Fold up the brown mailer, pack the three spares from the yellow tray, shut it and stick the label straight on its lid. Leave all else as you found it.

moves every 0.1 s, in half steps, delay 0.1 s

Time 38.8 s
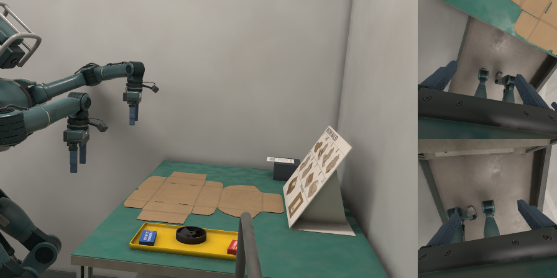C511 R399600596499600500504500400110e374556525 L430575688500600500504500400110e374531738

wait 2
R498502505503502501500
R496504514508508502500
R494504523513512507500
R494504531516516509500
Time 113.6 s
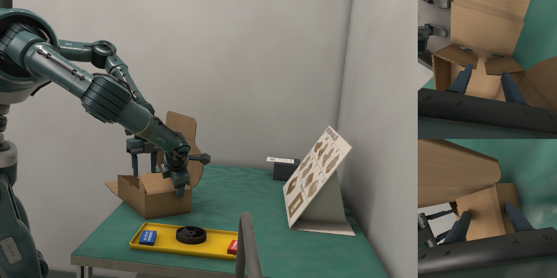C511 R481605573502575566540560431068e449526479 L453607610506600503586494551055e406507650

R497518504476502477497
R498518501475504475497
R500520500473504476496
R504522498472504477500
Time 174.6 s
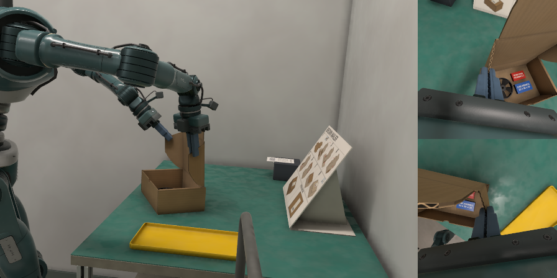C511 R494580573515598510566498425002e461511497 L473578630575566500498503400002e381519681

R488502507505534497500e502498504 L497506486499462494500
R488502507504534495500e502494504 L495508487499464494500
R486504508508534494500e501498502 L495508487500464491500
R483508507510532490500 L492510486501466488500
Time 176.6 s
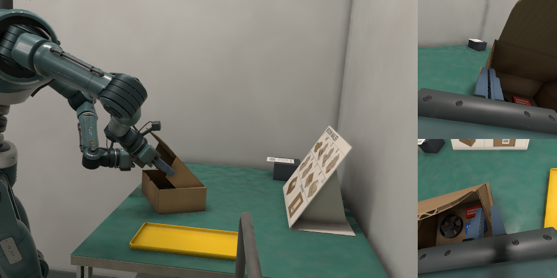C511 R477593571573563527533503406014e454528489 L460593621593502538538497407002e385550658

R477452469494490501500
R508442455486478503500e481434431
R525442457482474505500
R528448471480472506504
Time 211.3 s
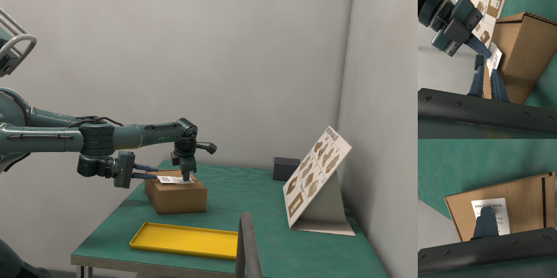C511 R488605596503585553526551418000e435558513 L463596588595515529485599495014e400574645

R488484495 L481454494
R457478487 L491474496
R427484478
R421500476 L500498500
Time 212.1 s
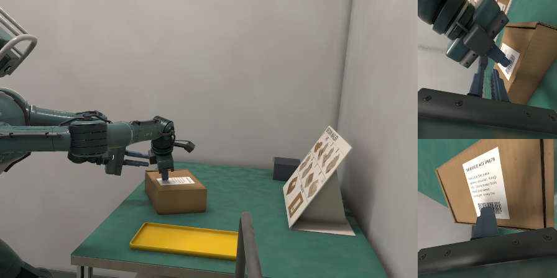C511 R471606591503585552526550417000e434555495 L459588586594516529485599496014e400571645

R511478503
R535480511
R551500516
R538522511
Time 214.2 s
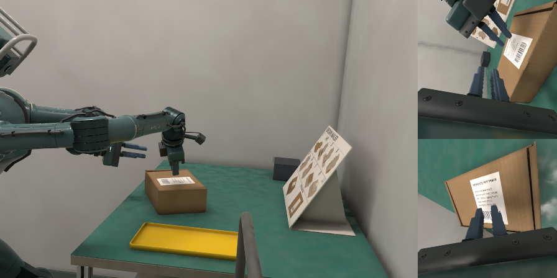C511 R479594585504586550526547416025e433549495 L453581598595516529485599496014e394566659

R496464420492500498500 L474464557500498500540
R498466420492500498521 L475466554500500500540
R499464421492500498500 L477470546500500500540e466476546
R497466422492500498522 L481476537500500500537
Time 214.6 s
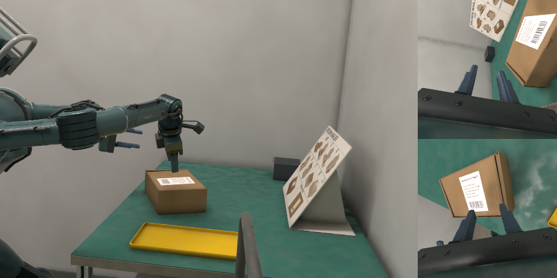C511 R479586568506589545527542413054e429545482 L447573610595516529485599495047e386562670

R496466420492500498500e474478452 L489488522
R497466422492500498515
R497472436493500499500
R500480453495500498500 L502500499
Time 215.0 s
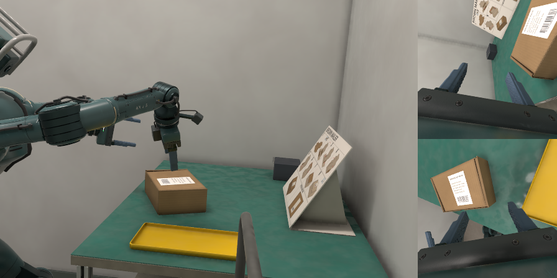C511 R478578550509591540527536411080e424542473 L445571614595516529485599496079e383561673

R500490475
R501496493498500501500
R500500500
hold
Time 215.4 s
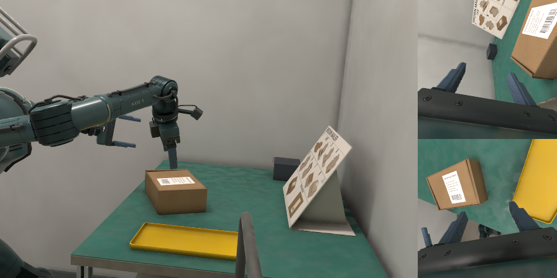C511 R478576546509592538528534410080e423542471 L445571614594516529485599495079e383561673

hold
hold
hold
hold
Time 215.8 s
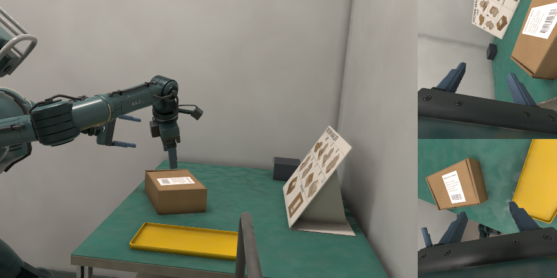C511 R478576546509592538528534410080e423542471 L445571614594516529485599495079e383561673

hold
hold
hold
hold
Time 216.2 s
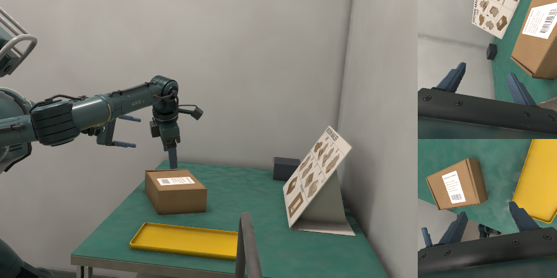C511 R478576546509592538528534410080e423542471 L445571614594516529485599495079e383561673

done
